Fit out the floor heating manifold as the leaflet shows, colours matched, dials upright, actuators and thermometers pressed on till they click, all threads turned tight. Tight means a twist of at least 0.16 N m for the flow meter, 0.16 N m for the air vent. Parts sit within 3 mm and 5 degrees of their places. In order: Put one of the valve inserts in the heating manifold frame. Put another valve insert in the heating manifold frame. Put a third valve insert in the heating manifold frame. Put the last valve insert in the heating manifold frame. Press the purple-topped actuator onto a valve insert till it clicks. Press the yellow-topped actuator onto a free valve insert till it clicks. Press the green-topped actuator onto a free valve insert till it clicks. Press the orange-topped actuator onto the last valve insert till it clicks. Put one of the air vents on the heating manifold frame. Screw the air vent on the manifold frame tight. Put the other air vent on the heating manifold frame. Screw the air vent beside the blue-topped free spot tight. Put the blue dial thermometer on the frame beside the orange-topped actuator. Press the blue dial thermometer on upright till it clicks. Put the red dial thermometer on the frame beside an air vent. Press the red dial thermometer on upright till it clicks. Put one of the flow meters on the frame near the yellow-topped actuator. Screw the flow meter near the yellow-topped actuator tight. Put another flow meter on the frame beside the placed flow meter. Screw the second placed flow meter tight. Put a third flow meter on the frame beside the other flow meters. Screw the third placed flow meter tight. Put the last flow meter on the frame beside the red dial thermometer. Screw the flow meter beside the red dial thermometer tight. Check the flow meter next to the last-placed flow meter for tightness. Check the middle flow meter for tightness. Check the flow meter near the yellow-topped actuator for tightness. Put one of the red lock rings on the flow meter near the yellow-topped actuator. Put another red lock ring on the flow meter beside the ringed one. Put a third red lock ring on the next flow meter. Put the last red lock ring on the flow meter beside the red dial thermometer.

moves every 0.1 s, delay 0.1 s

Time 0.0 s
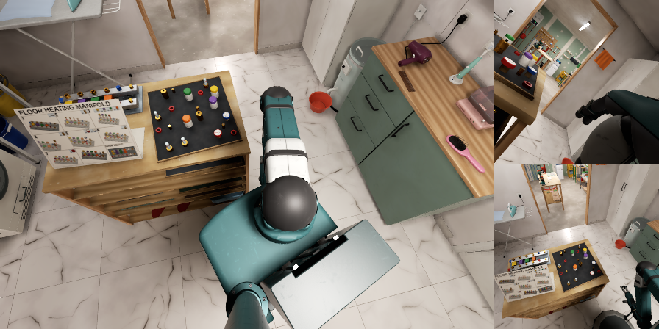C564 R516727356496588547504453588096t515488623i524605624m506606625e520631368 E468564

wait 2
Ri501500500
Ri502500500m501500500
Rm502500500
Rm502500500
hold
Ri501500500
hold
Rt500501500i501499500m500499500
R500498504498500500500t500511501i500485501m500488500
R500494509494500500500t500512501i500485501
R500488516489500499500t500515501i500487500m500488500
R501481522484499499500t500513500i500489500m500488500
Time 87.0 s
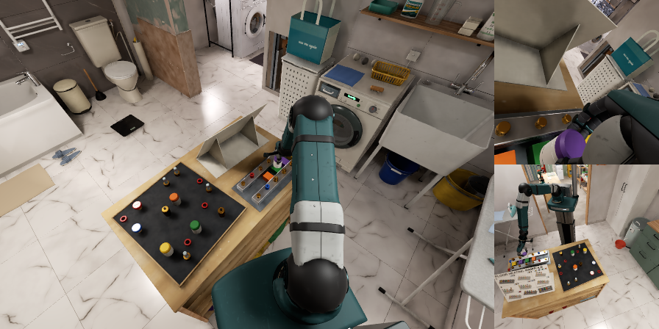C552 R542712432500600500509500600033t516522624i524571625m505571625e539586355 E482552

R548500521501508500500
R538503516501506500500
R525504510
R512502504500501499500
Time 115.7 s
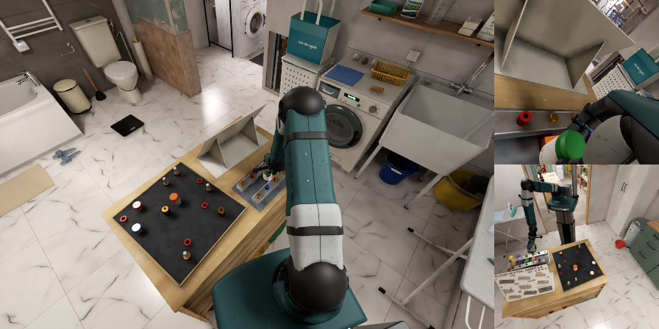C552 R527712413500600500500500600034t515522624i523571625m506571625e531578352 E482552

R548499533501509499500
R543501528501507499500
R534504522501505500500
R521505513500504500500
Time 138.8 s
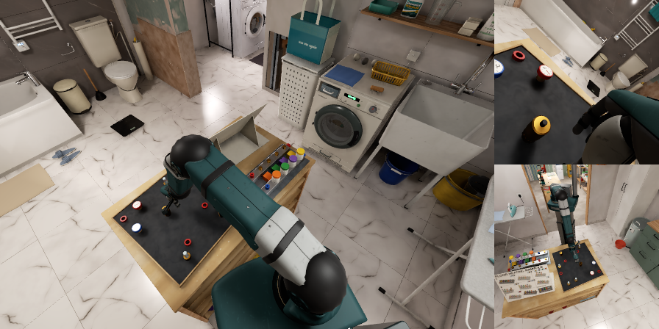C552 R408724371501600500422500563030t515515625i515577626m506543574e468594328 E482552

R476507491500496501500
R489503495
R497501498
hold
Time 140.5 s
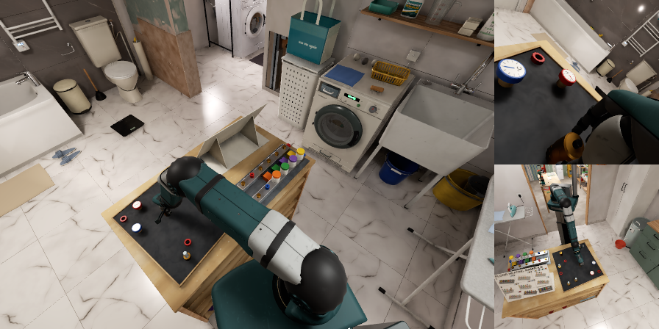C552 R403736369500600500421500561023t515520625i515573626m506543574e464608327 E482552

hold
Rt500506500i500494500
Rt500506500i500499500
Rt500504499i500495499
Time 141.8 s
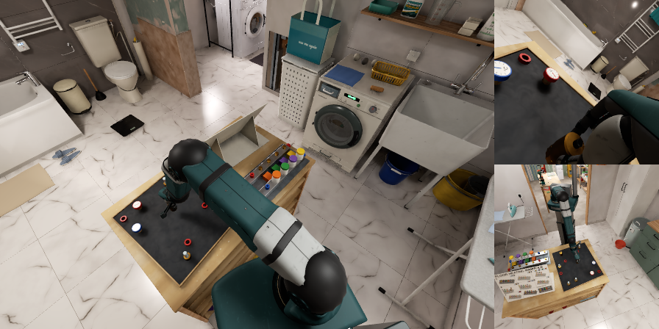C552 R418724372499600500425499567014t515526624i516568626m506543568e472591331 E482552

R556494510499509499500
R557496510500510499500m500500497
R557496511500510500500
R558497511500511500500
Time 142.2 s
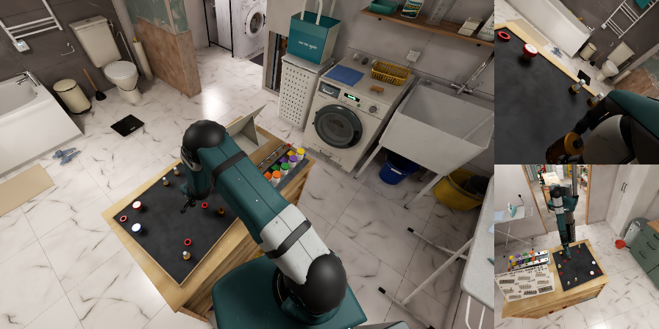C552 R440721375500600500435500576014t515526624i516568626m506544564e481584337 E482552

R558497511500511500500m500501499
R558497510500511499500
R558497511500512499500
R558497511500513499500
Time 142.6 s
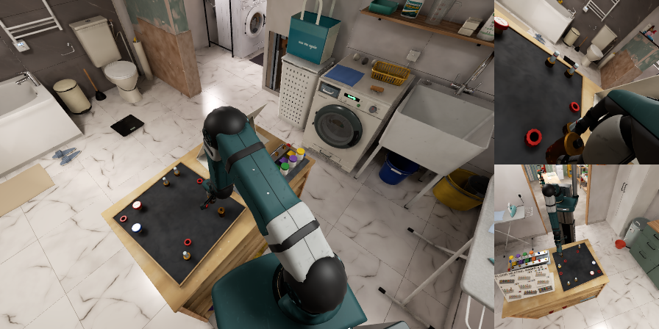C552 R463720380500600500448500585015t515526624i516568626m506544563e492581343 E482552

R558497511500513500500
R558497511500513500500
R559497510500513499500
R559498510500514499500
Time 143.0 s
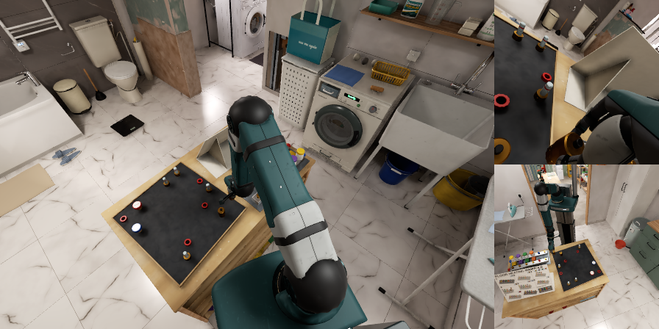C552 R486719384499600500465500594015t515526624i516568626m506544563e506579348 E482552

R558499510500514500500
R552501509500512500500
R542504507500510499500
R528504505500506499500
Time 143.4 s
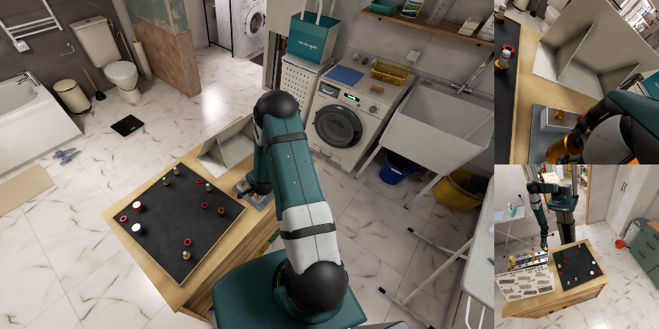C552 R507719388499600500482500598015t515526624i516568626m506544563e519579352 E482552

R513502502
hold
R501500500
hold
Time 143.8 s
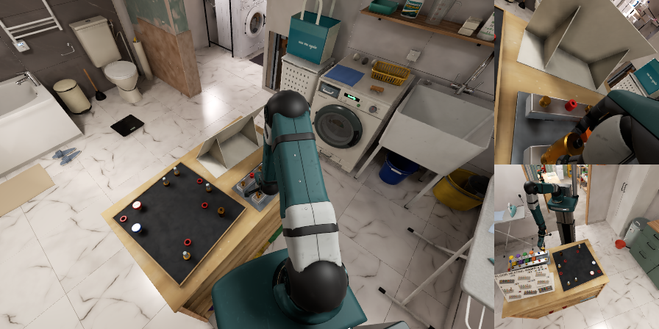C552 R512720389500600500486500599015t515526624i516568626m506544563e521580352 E482552

hold
R501501501
R500503501
R500505501
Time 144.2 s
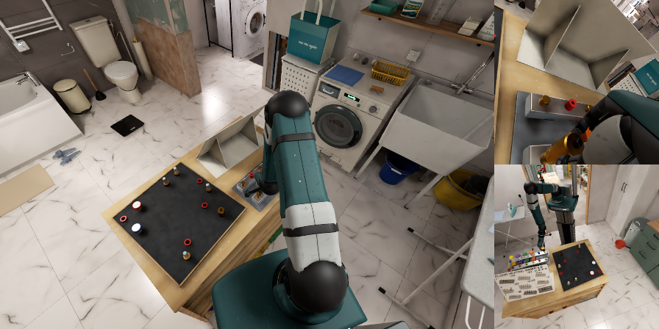C552 R512720389500600500486500599015t515526624i516568626m506544563e521580353 E482552

R500506500
R500506500
R500505500
R500504499
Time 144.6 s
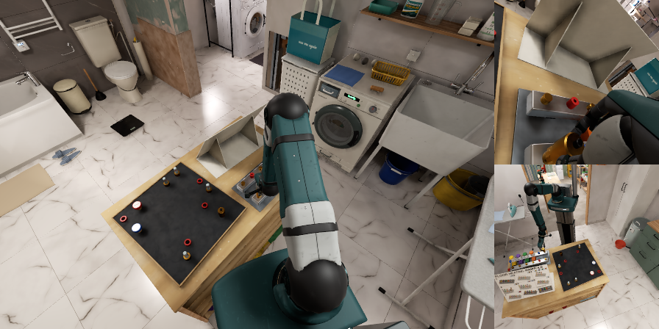C552 R512723389500600500486500599015t515526624i516568626m506544563e521583353 E482552

R500504499
hold
hold
hold
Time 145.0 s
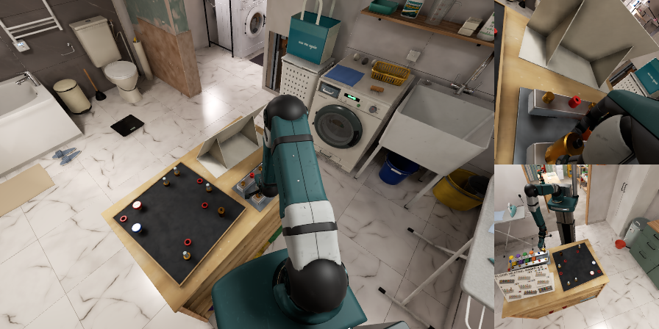C552 R512724389500600500486500599015t516526624i516568626m506544563e521584354 E482552

Rt501514497i501486497m500500501
Rt500500499i500500499m500500502
Rt500495500i501505500m500500503
Rt495496500i506504500
Rt488500500i512500500m500500502
Rt483506500i516494500m500500502
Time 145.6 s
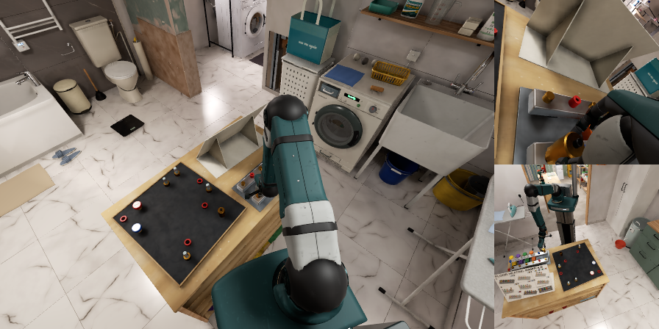C552 R512724389500600500486500599021t514522624i519572626m506544566e521584354 E482552

Rt484509500i513492500
Rt494510500i506491500m500500502
Rt505514500i497487498
Rt513517498i491484495
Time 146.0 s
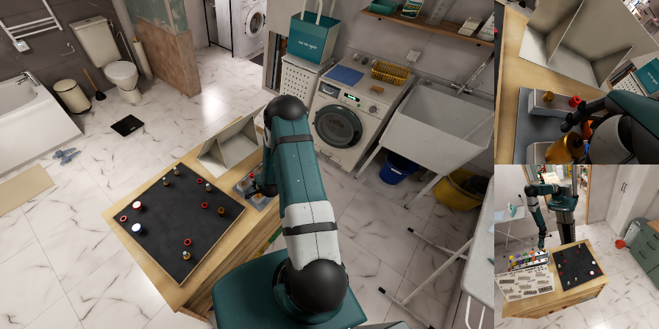C552 R512724389500600500486500599008t498531625i534563626m506544568e521584354 E482552

Rt515511499i491487496m500500501
hold
Rt513509498
Rt513510497i492488495
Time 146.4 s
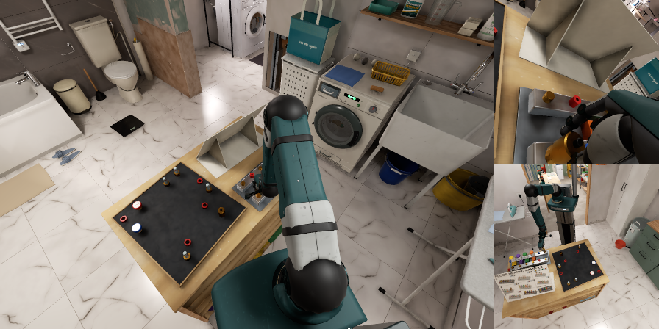C552 R512724389500600500486500599006t503532625i530562626m506544569e521584354 E482552

Rt514512496i491488494
Rt515513495i491487494m500500501
Rt514515495i492486494
Rt513516495i494485495
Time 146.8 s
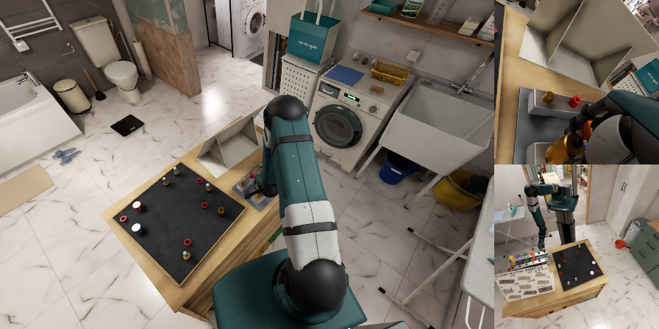C552 R512724389500600500486500599012t509528625i523566626m506544570e521584354 E482552

Rt512518495
Rt505500500i496501500
Rt503497499i498503500
Rt502496499i498504500
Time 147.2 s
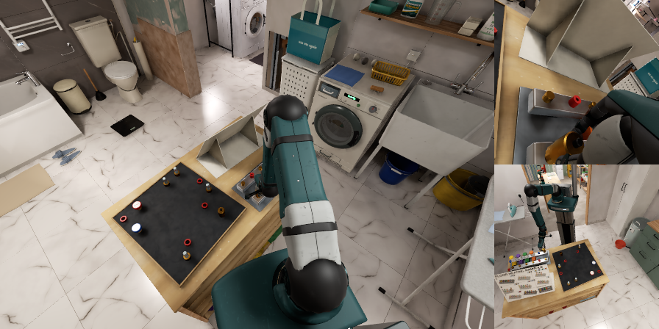C552 R512724389500600500486500599016t517525625i515569626m506544570e521584354 E482552

Rt498497500i502503500
Rt490499500i509501500
Rt483504500i516496500
Rt482508500i517492500
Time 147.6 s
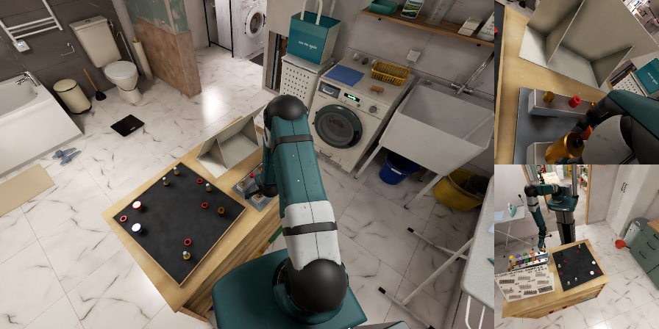C552 R512724389500600500486500599021t512522625i520572626m506544570e521584354 E482552

Rt489510500i511491500
Rt500512499i501488498
Rt510516498i493485496
Rt513516498i490484495
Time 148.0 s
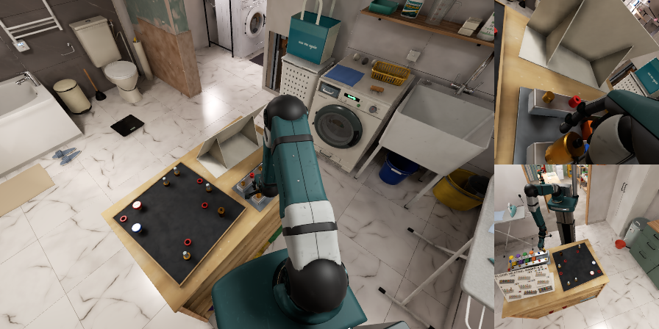C552 R512724389500600500486500599005t499532625i533561625m506544570e521584354 E482552

Rt514510499i491488496
Rt514510499
R500500500t515511498i492488495
Rt515513497i492488495
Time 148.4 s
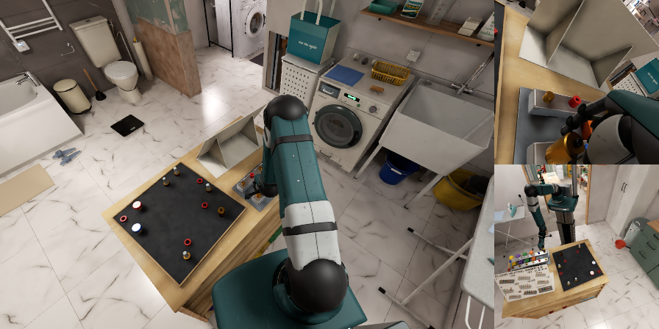C552 R512724389500600500486500599008t503530625i529562626m506544570e521584354 E482552

Rt515514495i491487494
Rt515515495
Rt514517494i493485494
Rt513518495i495484495
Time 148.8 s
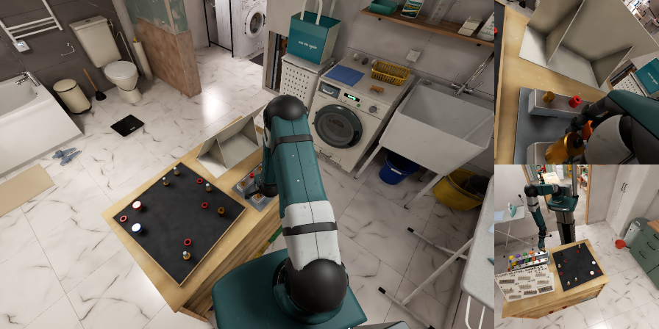C552 R512724389500600500486500599014t510526625i522566626m506544570e521584354 E482552

hold
Rt504499500i497501500
Rt502496500i498504500
Rt500496500i500504500
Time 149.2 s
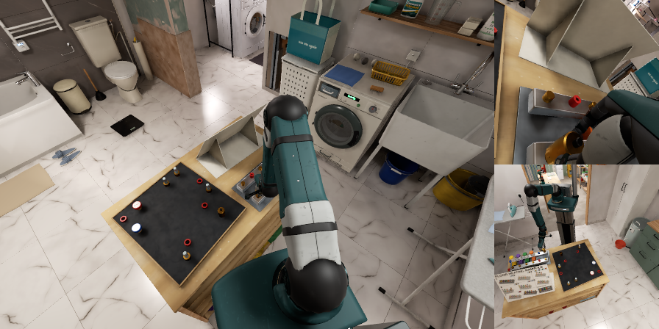C552 R512724389500600500486500599016t517525625i515569626m506544570e521584354 E482552

Rt494497500i506502500
Rt485502500i513498500
Rt481507500i517493500
Rt485510499i514491499
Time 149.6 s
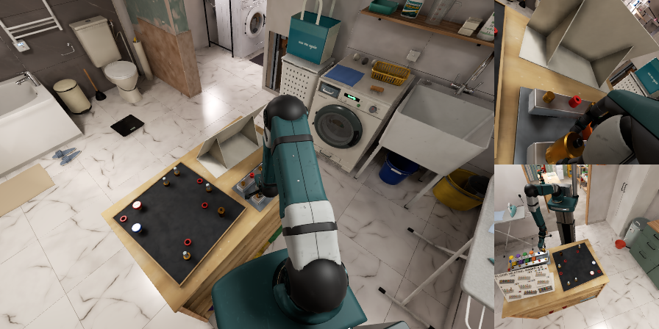C552 R512724389500600500486500599018t505524625i527570626m506544570e521584354 E482552

Rt495511499i505490499
Rt507514499i496487498
Rt513516498i491484496
Rt515511499i492488496
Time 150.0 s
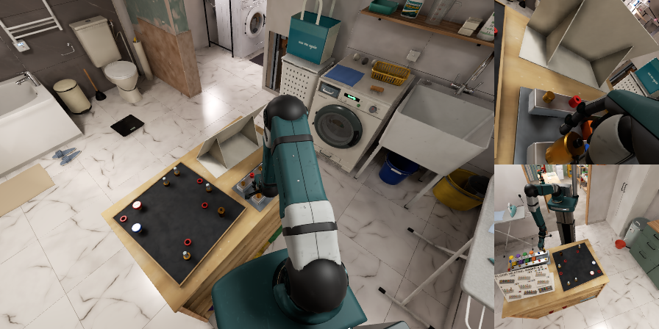C552 R512724389500600500486500599004t500533625i532560626m506544570e521584354 E482552

Ri492488496
Rt515510498i492488495
Rt515512497i492488495
Rt515513496i491488494
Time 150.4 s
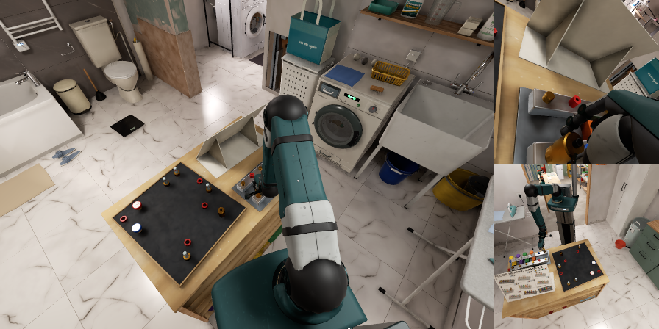C552 R512724389500600500486500599008t503530625i529562626m506544570e521584354 E482552

Rt516514495i491487494
Rt515516495i492486495
Rt514517495i494484495
Ri496483495
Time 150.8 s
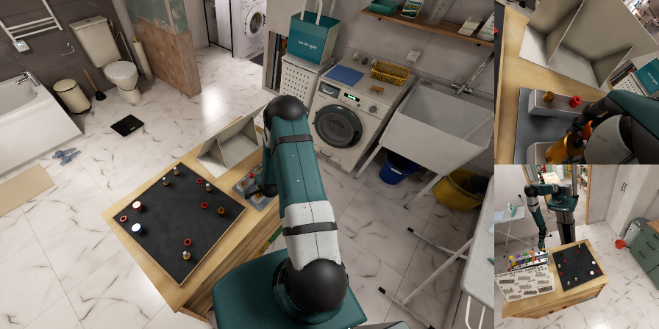C552 R512724389500600500486500599015t513526625i519567626m506544570e521584354 E482552

Rt505500500i496501500
Rt503497499i498503499
Rt501496499i499504499
Rt496497500i503503500
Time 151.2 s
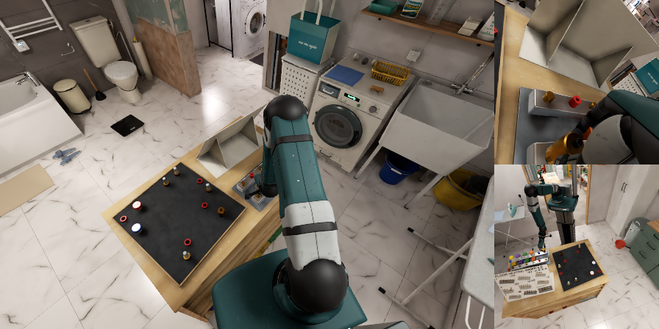C552 R512724389500600500486500599018t518524625i515570626m506544570e521584354 E482552

Rt488500500i511500500
Rt482505500i517495500
Rt483509500i517491500
R500501500t491510500i509491500
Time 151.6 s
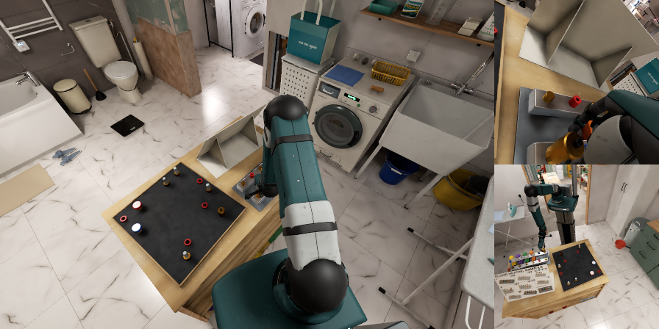C552 R512724389500600500486500599017t504524625i528570625m506544570e521584354 E482552

Rt503513499i499488498
R500500500t511516498i491484496
Rt513516497i491484495
Rt513508499i492488496
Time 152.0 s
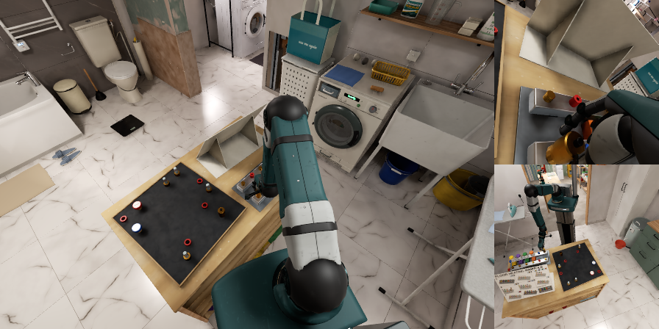C552 R512725389500600500486500599002t500535624i531560625m506544570e521584354 E482552

Rt514508499i492489496
Rt515509498i491489495
Rt515511497i492488495
Rt515513496i492487495
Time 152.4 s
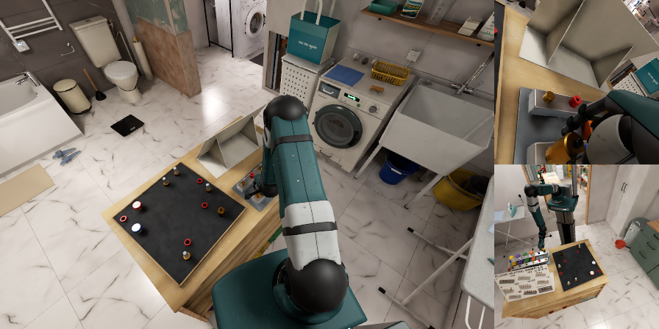C552 R512724389500600500486500599008t504531625i527563626m506544570e521584354 E482552

Rt515514495i493486494
Rt514516495i493485495
Rt512517494i495484494
Ri497483495
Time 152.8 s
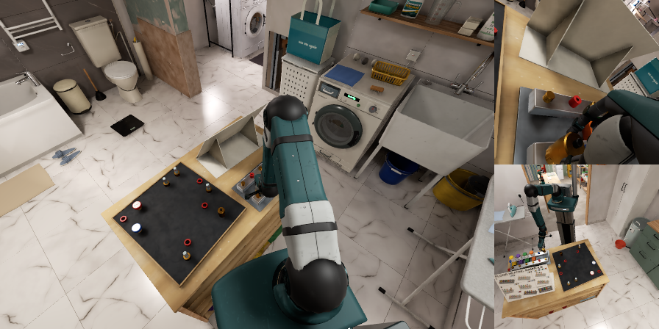C552 R512725389500600500486500599014t513527625i519567626m506544570e521584354 E482552

Rt504498500i497502500
Rt502495500i499505500
Rt498496500i501504500
Rt492498500i508502500
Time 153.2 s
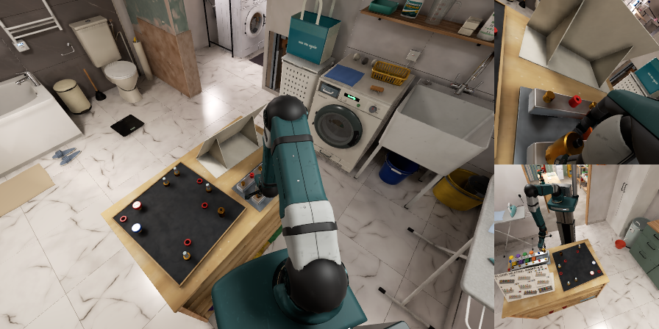C552 R512724389500600500486500599019t518524625i515571626m506544570e521584354 E482552

Rt484503500i515497500
Rt482507500i518493500
Rt487509499i512491499
Rt497512500i502489499
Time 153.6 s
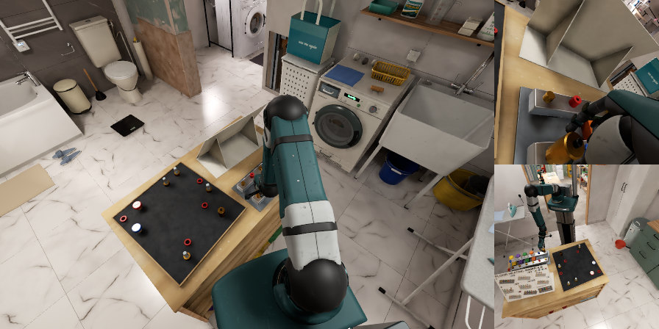C552 R512724389500600500486500599013t499527625i533566626m506544570e521584354 E482552

Rt508515499i494485497
Rt513517498i491484495
Rt515511499i492488496
hold
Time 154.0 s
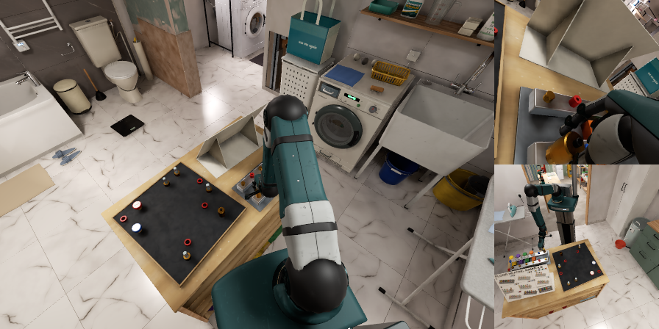C552 R512724389500600500486500599004t500533625i532560625m506544570e521584354 E482552

Rt515510498i491488495
Rt515512497i491488495
Rt515514495i491488494
Rt515515495i492487495
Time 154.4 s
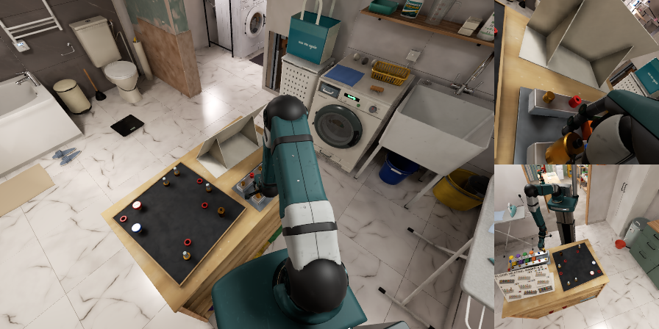C552 R512724389500600500486500599012t506528625i525565626m506544570e521584354 E482552

Rt514517494i493485494
Rt512518494i494484495
Rt510519494
Rt504500500i497501500
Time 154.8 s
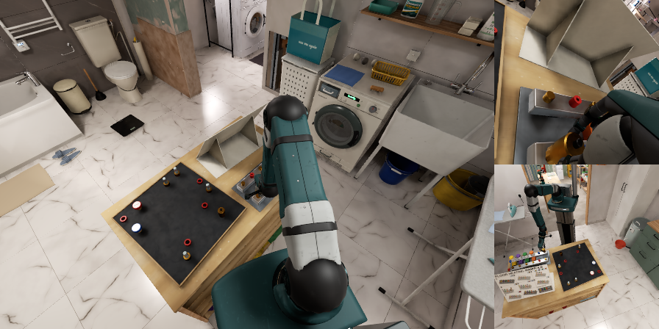C552 R512725389500600500486500599015t516526625i515568626m506544570e521584354 E482552

Rt501496500i499504500
Ri500504500
R500500500t494497500i505503500
Rt487501500i512499500
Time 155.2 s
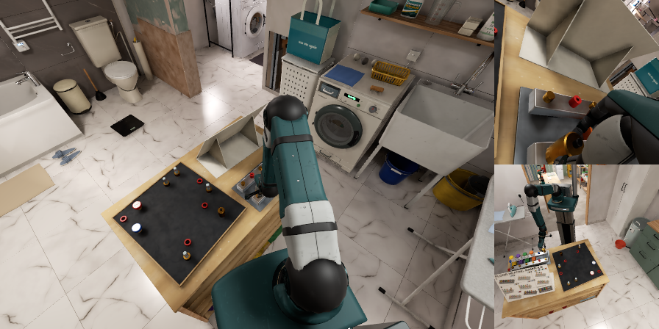C552 R512724389500600500486500599020t517523625i515571626m506544570e521584354 E482552

Rt482506500i518494500
Rt483509500i515492500
Rt493510499i507490499
Rt505514499i497487498
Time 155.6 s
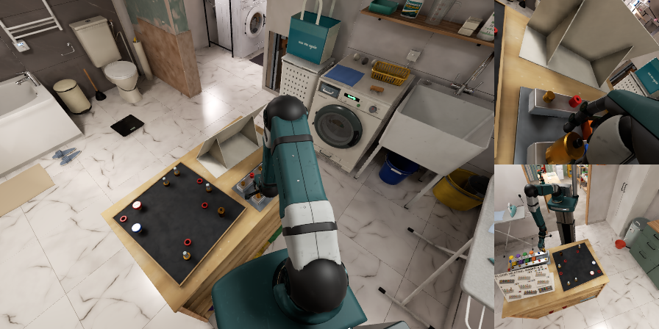C552 R512724389500600500486500599013t498527625i533566626m506544570e521584354 E482552

Rt512517498i491484496
Rt515511499
Ri492488496
Rt515510498
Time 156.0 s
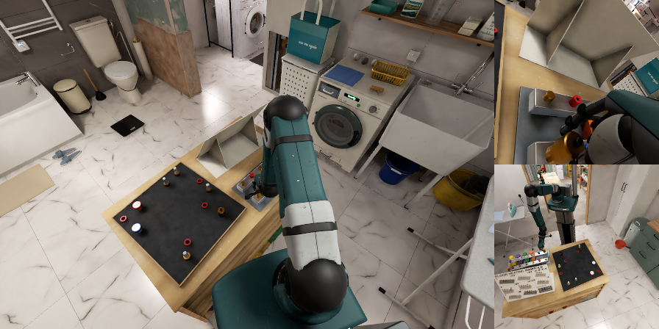C552 R512724389500600500486500599005t500532625i531561626m506544570e521584354 E482552

Rt515512497i492488495
Rt516513496i492488494
Rt516514495i491487494
Rt516516495i492486494
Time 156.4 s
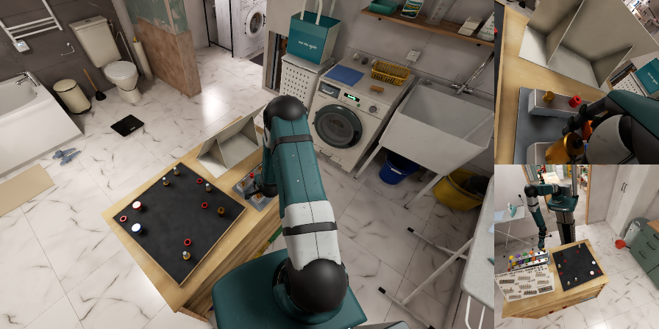C552 R512725389500600500486500599011t505528625i526564626m506544570e521584354 E482552

Rt514517495i493485495
Rt512519495
Rt505500500i495501500
Rt503498499i497503500
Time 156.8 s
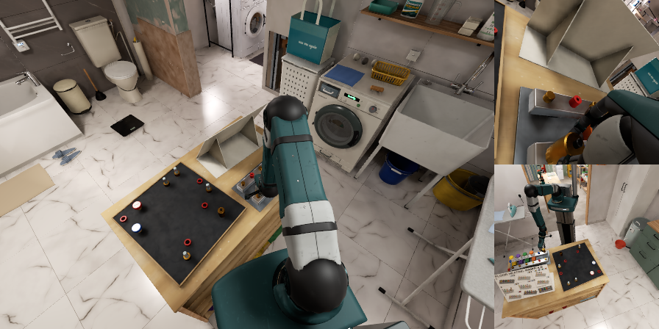C552 R512725389500600500486500599015t516526625i516568626m506544570e521584354 E482552

Rt501496499i498504500
Rt498497499i502503499
Rt490499500i509501500
Rt483504500i516496500
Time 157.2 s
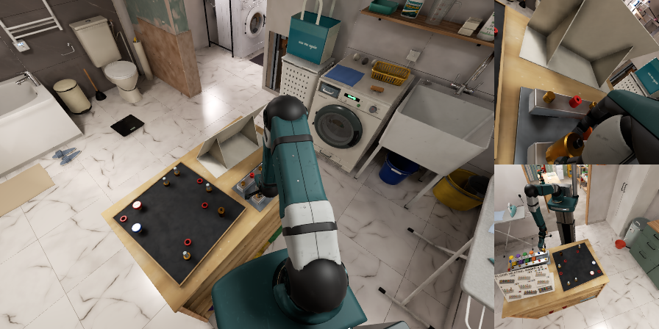C552 R512724389500600500486500599021t516522624i516572625m506544570e521584354 E482552

Rt482508500i518492500
Rt489510500i511491500
Rt500512500i501488499
Rt510516499i493485497
